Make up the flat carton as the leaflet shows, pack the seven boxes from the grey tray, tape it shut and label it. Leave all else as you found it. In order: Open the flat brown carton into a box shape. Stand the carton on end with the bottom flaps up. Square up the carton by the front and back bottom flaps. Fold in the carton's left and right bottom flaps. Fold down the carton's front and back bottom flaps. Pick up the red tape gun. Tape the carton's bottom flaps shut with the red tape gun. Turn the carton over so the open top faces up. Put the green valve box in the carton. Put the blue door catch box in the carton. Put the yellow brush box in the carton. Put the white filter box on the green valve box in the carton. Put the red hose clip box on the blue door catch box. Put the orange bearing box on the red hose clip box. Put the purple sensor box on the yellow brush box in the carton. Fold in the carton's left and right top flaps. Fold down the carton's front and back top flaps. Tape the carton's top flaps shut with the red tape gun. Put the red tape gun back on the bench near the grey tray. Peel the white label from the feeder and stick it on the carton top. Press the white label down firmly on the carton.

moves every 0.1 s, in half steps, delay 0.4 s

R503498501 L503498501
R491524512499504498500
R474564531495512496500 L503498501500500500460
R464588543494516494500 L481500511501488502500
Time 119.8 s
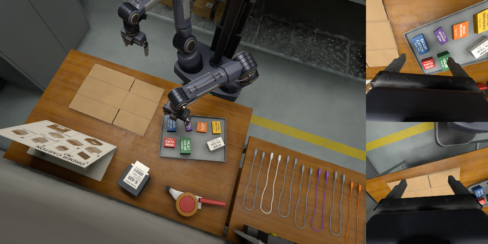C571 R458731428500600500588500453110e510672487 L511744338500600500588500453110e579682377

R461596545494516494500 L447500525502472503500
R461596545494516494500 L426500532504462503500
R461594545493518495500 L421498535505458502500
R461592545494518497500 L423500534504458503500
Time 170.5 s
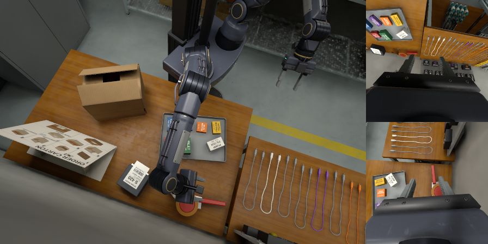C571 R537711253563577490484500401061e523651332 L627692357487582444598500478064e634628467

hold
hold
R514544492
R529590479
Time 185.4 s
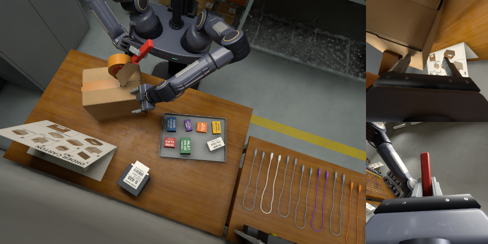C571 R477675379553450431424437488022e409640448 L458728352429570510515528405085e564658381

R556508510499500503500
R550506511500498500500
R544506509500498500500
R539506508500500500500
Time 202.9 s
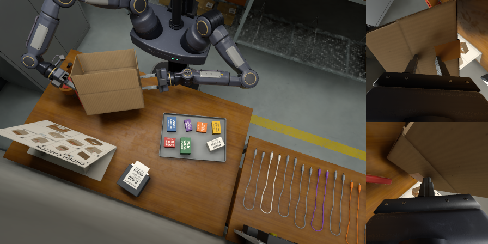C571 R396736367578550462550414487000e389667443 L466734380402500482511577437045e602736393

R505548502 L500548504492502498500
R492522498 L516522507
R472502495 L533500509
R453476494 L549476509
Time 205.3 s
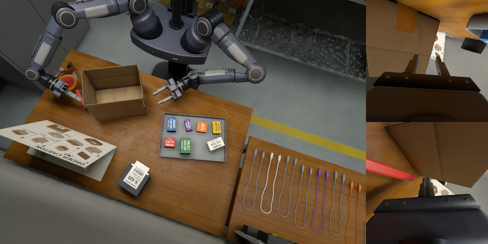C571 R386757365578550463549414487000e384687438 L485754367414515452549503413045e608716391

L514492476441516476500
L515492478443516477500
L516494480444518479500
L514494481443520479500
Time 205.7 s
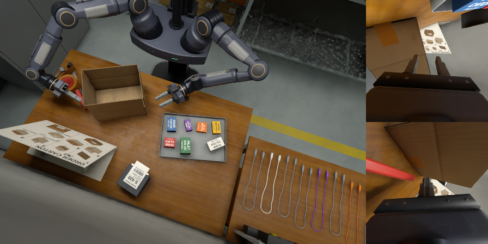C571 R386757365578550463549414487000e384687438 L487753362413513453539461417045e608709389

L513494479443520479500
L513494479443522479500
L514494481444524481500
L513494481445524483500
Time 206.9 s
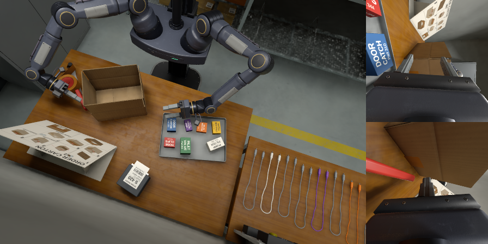C571 R386757365578550463549414487000e384687438 L496750347402512487485403521072e601687385

R507432533510498522500 L517500481447536488500
R507430533510498522500 L516500480448536485500
R509430536509498520500 L518500479448538485500e473494488
R509434541509498520500 L519498480449540487500
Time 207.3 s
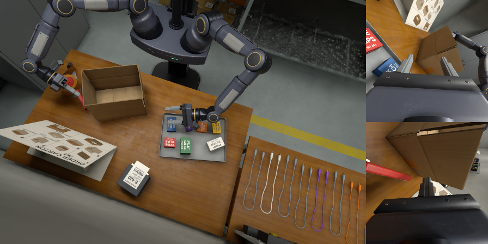C571 R387747369572560465558420483000e388671442 L500749343402521503485423562072e595682382

R509438545511500519500 L519500480451540486500
R511442551509500520500 L520500478451540486500
R513452557509498520500 L520500478454542487500
R516458565512498521500 L521500477453544485500
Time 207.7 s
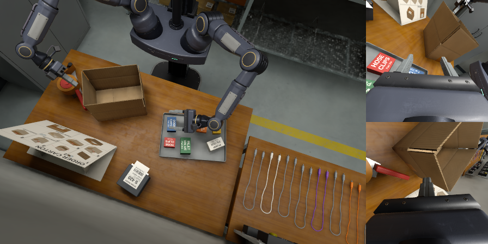C571 R388732376562573471570432478000e396653448 L503749338409536519500454589072e589680380

R516472569511498519500 L521500477456544483500
R519486574509498520500 L522500474456544483500
R519496579509498520500 L524500466458544482500
R521500578509498520500 L531500457460546481500
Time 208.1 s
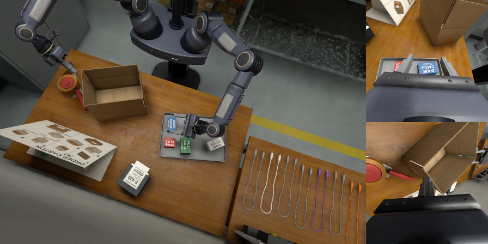C571 R391720387549584476580446474000e405639458 L508749333421554529527488595072e582678377

R521504578511498519500 L532502455459548480500
R519508579512500521500 L531506457459548480500
R518516577509500520500 L528510464462546478500
R517524575509498520500 L526516469463546475500
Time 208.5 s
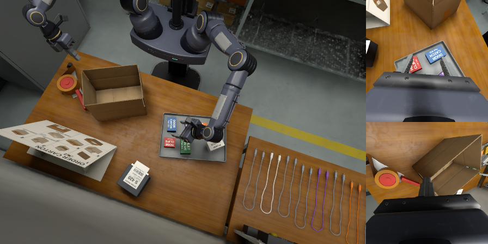C571 R395717405534593484588462472000e417628474 L513750325442575531561514578072e572676374

R516528574512498521500 L524520473464546472500
R517532571512500521500 L520524478465546471500
R517536571509500520500 L515528482466546469500
R515534563508498518500 L514526488469542469500
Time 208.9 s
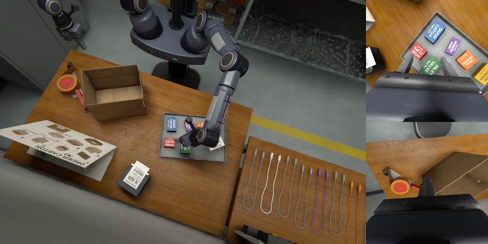C571 R399720422519598491593479470000e425624487 L520752316467591523587520545072e564674373

R509522541505498513500 L508516493480526481500e489488504
hold
hold
L499498503500500500500
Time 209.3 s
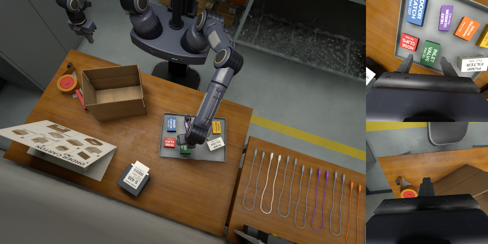C571 R402727437504600498595496469000e431624496 L524758311494600505600505508072e558669374

L499502503
L501530502
L501560502
L501570502
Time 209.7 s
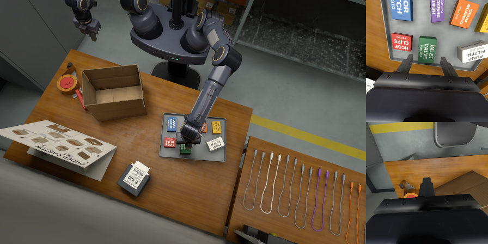C571 R403729440500600499595500470000e431623497 L525759310500600500600500501072e558669374

L501560502
L502542503
L501526502500500500497
L501512502
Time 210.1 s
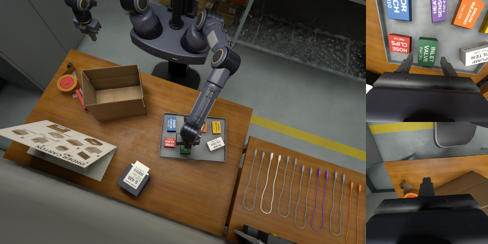C571 R403729440500600500595500470000e431623496 L525766310500600500600500501072e557673373

hold
hold
L501498502498500501497
hold
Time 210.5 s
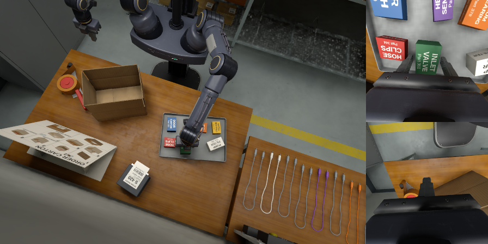C571 R403729440500600500595500470000e431623496 L525776310500600500600500501072e556678371

L501498502500500500497
hold
L499498503500500500497
hold
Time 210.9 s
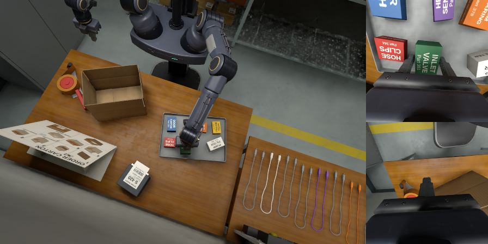C571 R403729440500600500595500470000e431623496 L525777310499600500600501501066e556678371

L501498502500500500497
hold
L501498502500500500497
hold
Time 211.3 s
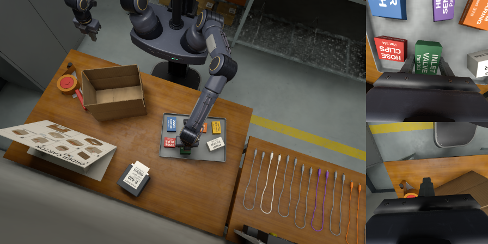C571 R403729440500600500595500470000e431623496 L525777310500600500600500501060e556678371

L501498502500500500497
hold
hold
hold
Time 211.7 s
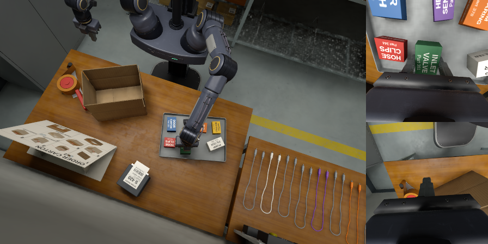C571 R403729440500600500595500470000e431623496 L525777310500600500600500501055e556679371

L501480502
L501456502
L500430500
L497412504
L485392511500498500500e504446523
L471382518500496500500e498442529
L460380527500496500500e489442529
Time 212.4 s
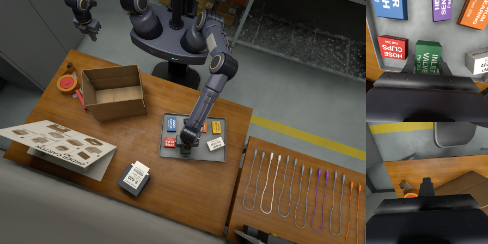C571 R403729440500600500595500470000e431623496 L525773310500600500600500501054e557676371

L450384533500496500500
L444392536500496500500
L439394539500496500500
L431402545500496500500
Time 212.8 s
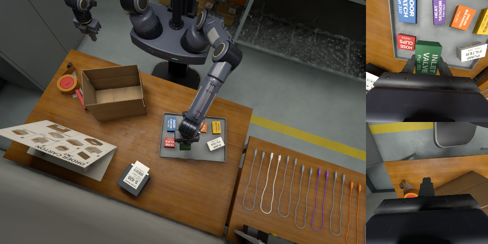C571 R403729440500600500595500470000e431623496 L522751312500600500600500502054e557664377

L424416549500496500500
L411434557500496500500
L402454562500496500500
L395472566500496500500
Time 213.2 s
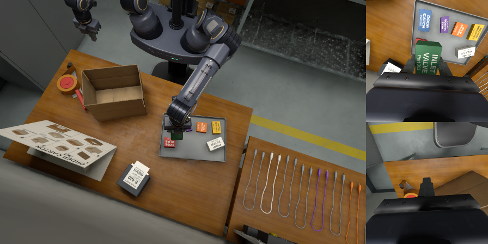C571 R403729440500600500595500470000e431623496 L508724321500600500600500505054e551650385

L393486567500496500500e443502509
L393496567500496500500
L393498567501496502500
L392500570501496502500
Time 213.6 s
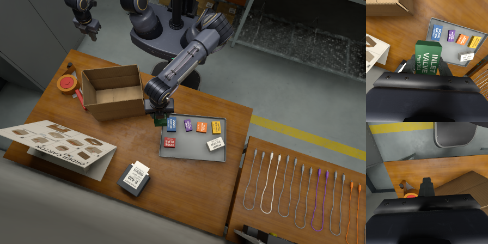C571 R403729440500600500595500470000e431623496 L490712331500600500600500508054e543646389

L396498568500496500500
L396498568500496500500
L397504565501496502500
L405528560499496503500
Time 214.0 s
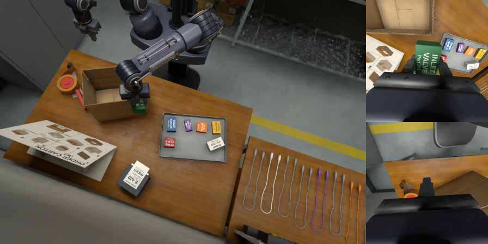C571 R403729440500600500595500470000e431623496 L466711345500600500599500511054e529647392

L424554549498496501500
L458578528
L491592508e492530482
L504598500
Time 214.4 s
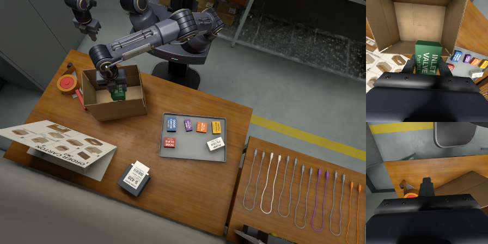C571 R402729440500600500595500470000e431623496 L442711360500600500599500515054e512652397

L504598500501500502500
L503594501
L504600503
L503600501
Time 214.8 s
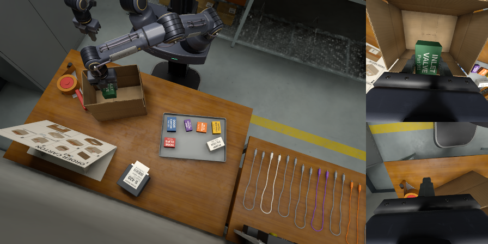C571 R402729440500600500595500470000e431624496 L431727366500600500599500517054e503659397

L503596501
L503584501
L503572501
L501556502
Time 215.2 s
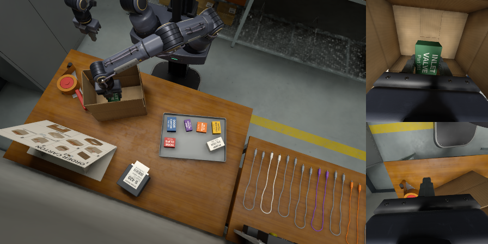C571 R402729440500600500595500470000e431624496 L432750366500600500599500517054e501666394

L501540502e495530491
L503526501
L503514501500500500512
L503504501
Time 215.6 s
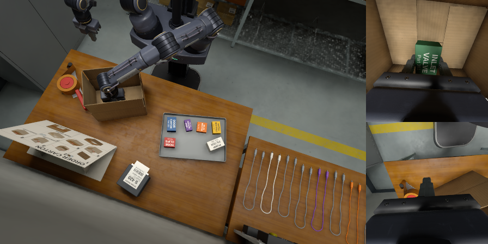C571 R402729440500600500595500470000e431624497 L432769366500600500599500517054e497676392

hold
hold
hold
hold
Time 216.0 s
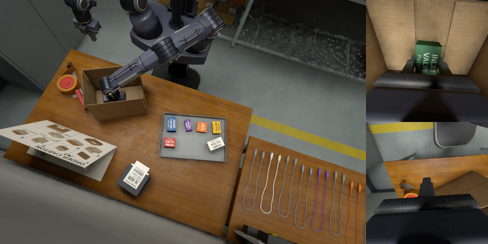C571 R402729440500600500595500470000e431623496 L432776366500600500599500517054e497681390

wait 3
L503470501
L503440501
L501406502
L501386502
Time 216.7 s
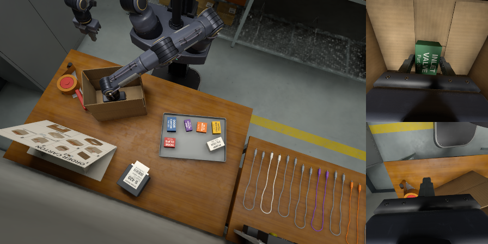C571 R402729440500600500595500470000e431623496 L432776366500600500599500517066e497681390

L503376501
L503372501
L504374503
L504374503500498500500
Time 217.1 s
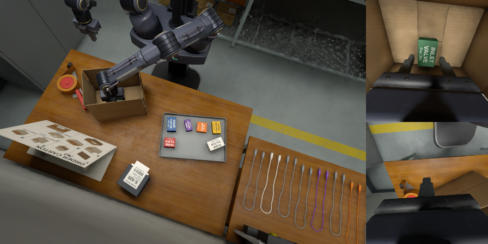C571 R402729440500600500595500470000e431623496 L431762366500600500599500517066e499674392

L511376499500486500500e513468515
L526380492500472500500
L560416480500460500500
L591450470500454500527
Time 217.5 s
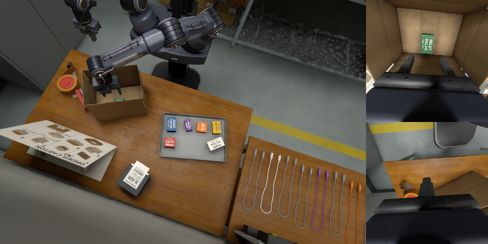C571 R402729440500600500595500470000e431623496 L432734366500600500599500517066e503661396

L614478461500452500500
L620492460500456500500
L622498459502460499500
L618502461502462499500e583472497
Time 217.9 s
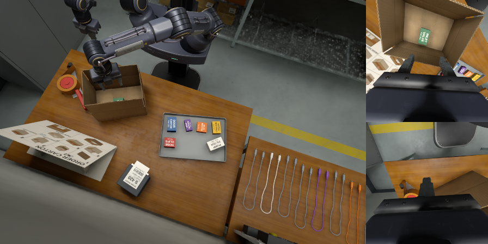C571 R402729440500600500595500470000e431624496 L440713363500600500592501539066e509652399

L620514460500460500500
L613530464500460500500
L603556467500460500500
L587580472500460500500
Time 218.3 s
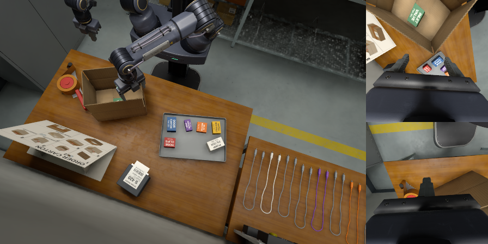C571 R403729440500600500595500470000e431624496 L466711354500600500574500567093e528642398

L568598478500460500500
L558610481499460498500
L550614483499460498500
L545614486500460500500e496538461
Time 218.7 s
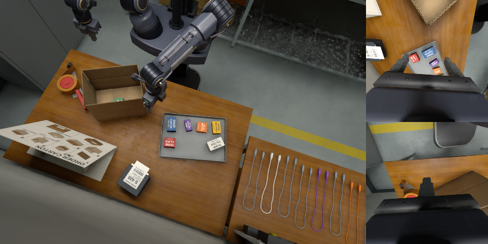C571 R403729440500600500595500470000e431623496 L489721347499600500551500586093e543638398

L532608491500460500500e492542461
L520594495500462500500
L511558499498476501500
L504518500498492501500
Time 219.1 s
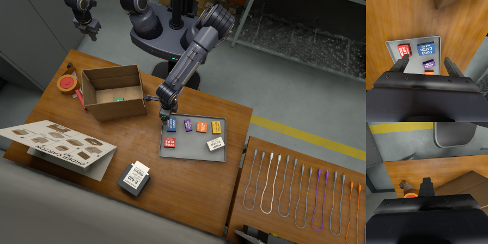C571 R403729440500600500595500470000e431623496 L502745342500600500522500598093e545642393

L501498502
hold
hold
hold
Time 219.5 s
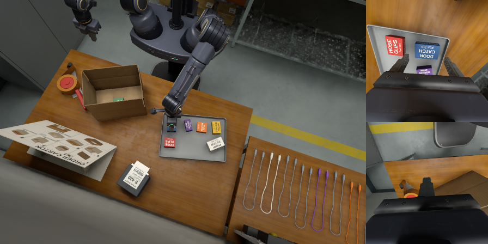C571 R403729440500600500595500470000e431623496 L506762341500600500500500600093e542650386

L500532500
L500564500500502500500
L503572501
L503558501
L501540502
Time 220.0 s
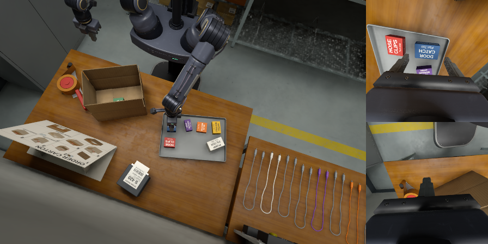C571 R403729440500600500595500470000e431623496 L505762341500600500500500600093e542650386

L501528502500500500497
L501512502
L501502502
L501498502498500501500
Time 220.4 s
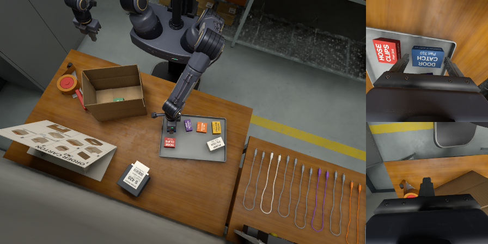C571 R403729440500600500595500470000e431623496 L505777341500600500500500600093e538659380

L501498502498500501497
hold
L501498502500500500497
hold
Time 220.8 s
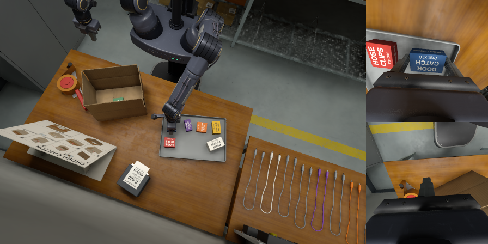C571 R403729440500600500595500470000e431623496 L505779341500600501500499600090e537660380

L501498502500500500497
hold
L501500502500500500497
hold
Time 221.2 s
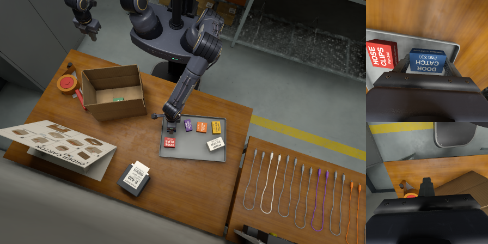C571 R403729440500600500595500470000e431623496 L505779341500600500500500600084e537660380

L501500502500500500497
hold
hold
hold
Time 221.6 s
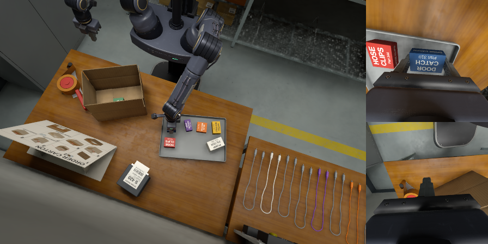C571 R403729440500600500595500470000e431623496 L505779341500600500500500600079e537660380

L501480502
L501458502
L500430500
L501414502e525456527
L494398506500496500500
L485388511500494500500
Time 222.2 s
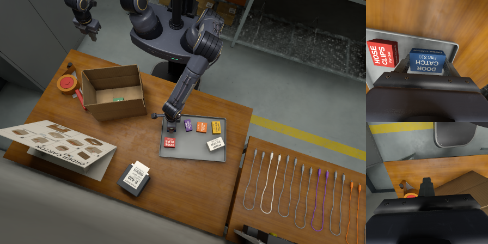C571 R403729440500600500595500470000e431623496 L505776341500600500500500600079e538659380

L477386515500494500500
L472388520500494500500
L467392523500496500500
L462390526500496500500
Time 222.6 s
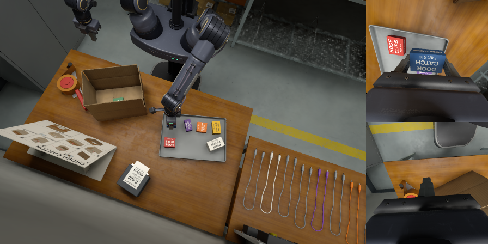C571 R403729440500600500595500470000e431623496 L504757341500600500499500600079e542649387

L453400531502494499500e497476531
L441410538500494500500
L426430548500494500500
L415452557500494500500
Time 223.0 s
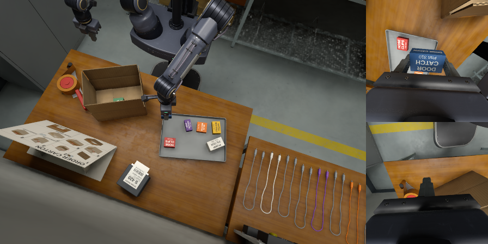C571 R403729440500600500595500470000e431623496 L497732346500600500495500600079e543638398

L410478560
L406492562500496500500
L405498563500494500500
L403504564501494502500
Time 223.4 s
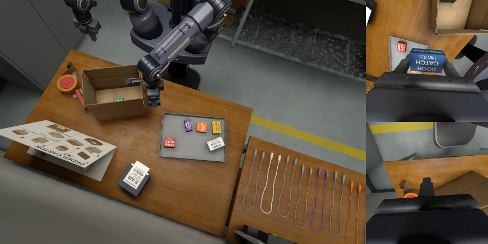C571 R403729440500600500595500470000e431623496 L480714356500600500490500599079e538633405

L417530556501494502500
L437556542500494500500e447526495
L466578521e463528487
L491592508e474528482
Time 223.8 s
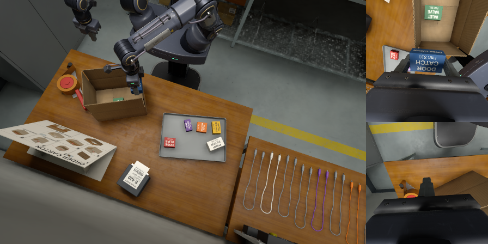C571 R402729440500600500595500470000e431623496 L459714369500600500486500599079e524635409

L503598501e477528483
L505596502e467526494
L504594503e458526503
L501596502e455532502
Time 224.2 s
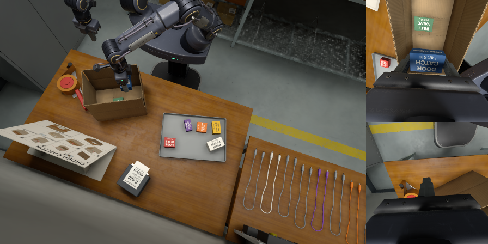C571 R402729440500600500595500470000e431623496 L449727375501600500483500599079e516639408

L502596499e458540494
L504596500e457544497
L504586500e460544495
L501572502
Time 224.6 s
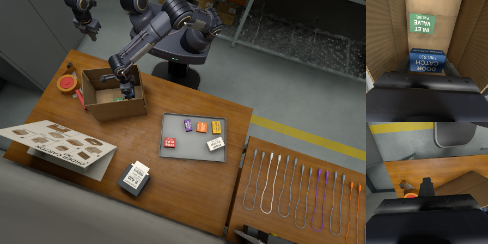C571 R402729440500600499595500470000e431623496 L450749375500600500483500599079e509646406

L503556501
L503544501
L503526501
L501514502498500501512
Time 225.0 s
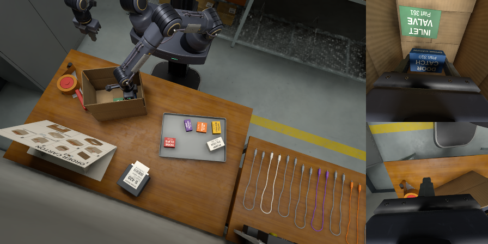C571 R402729440500600499595500470000e431623496 L450771375500600500483500599079e498657404

hold
hold
L503498501
hold
